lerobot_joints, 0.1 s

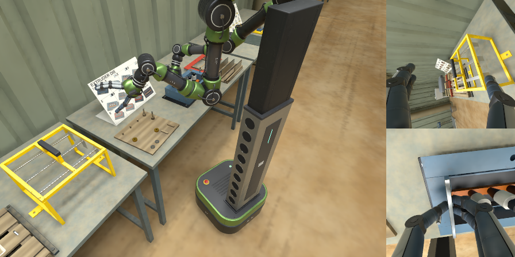R joints -29 37 41 37 -78 92, 559 108 961, -4 -8 -100, 34 -94 6, 2, tips 0 -10 145, 12 8 146, -12 9 147. L joints 68 -5 135 0 -100 0, 260 664 1246, 36 87 -34, -13 -32 -94, 126, tips 0 75 145, 12 -74 147, -12 -74 147. Torso joints 833. Base. Camera -625 867 1846, 58 -44 -68, -60 -80 1
{"right_j1.pos": -28.7, "right_j2.pos": 36.8, "right_j3.pos": 41.1, "right_j4.pos": 37.4, "right_j5.pos": -77.9, "right_j6.pos": 92.0, "right_grip.pos": 1, "right_thumb_x.pos": 0.0, "right_thumb_y.pos": -10.2, "right_thumb_z.pos": 144.6, "right_index_x.pos": 11.5, "right_index_y.pos": 8.4, "right_index_z.pos": 146.3, "right_middle_x.pos": -11.5, "right_middle_y.pos": 8.8, "right_middle_z.pos": 146.6, "left_j1.pos": 68.4, "left_j2.pos": -5.2, "left_j3.pos": 135.2, "left_j4.pos": 0.5, "left_j5.pos": -99.8, "left_j6.pos": -0.4, "left_grip.pos": 100, "left_thumb_x.pos": 0.0, "left_thumb_y.pos": 75.2, "left_thumb_z.pos": 145.4, "left_index_x.pos": 11.5, "left_index_y.pos": -74.1, "left_index_z.pos": 146.5, "left_middle_x.pos": -11.5, "left_middle_y.pos": -74.1, "left_middle_z.pos": 146.5, "t1.pos": 833.2, "forward.pos": 0.0, "left.pos": 0.0, "turn_left.pos": 0.0}

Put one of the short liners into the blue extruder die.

{"right_j1.pos": -28.7, "right_j2.pos": 37.9, "right_j3.pos": 38.1, "right_j4.pos": 37.5, "right_j5.pos": -76.6, "right_j6.pos": 91.1, "right_grip.pos": 0, "right_thumb_x.pos": 0.0, "right_thumb_y.pos": 11.9, "right_thumb_z.pos": 132.5, "right_index_x.pos": 11.5, "right_index_y.pos": -11.2, "right_index_z.pos": 136.2, "right_middle_x.pos": -11.5, "right_middle_y.pos": -13.1, "right_middle_z.pos": 134.8, "left_j1.pos": 68.4, "left_j2.pos": -5.2, "left_j3.pos": 135.2, "left_j4.pos": 0.5, "left_j5.pos": -99.8, "left_j6.pos": -0.4, "left_grip.pos": 100, "left_thumb_x.pos": 0.0, "left_thumb_y.pos": 75.2, "left_thumb_z.pos": 145.4, "left_index_x.pos": 11.5, "left_index_y.pos": -74.1, "left_index_z.pos": 146.5, "left_middle_x.pos": -11.5, "left_middle_y.pos": -74.1, "left_middle_z.pos": 146.5, "t1.pos": 833.3, "forward.pos": 0.1, "left.pos": 0.0, "turn_left.pos": 0.0}
